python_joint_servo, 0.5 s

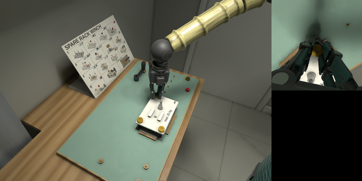R joints 130 31 49 114 -64 -63 106, 662 -93 88, 0 0 -100, -67 -74 0, 20. Torso joints 520. Camera 308 439 701, 49 -54 -69, -73 -69 2
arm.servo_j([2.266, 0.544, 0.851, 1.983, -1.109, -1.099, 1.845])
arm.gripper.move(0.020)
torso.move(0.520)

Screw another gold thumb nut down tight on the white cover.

arm.servo_j([2.268, 0.545, 0.852, 1.984, -1.108, -1.100, 1.892])
arm.gripper.move(0.010)
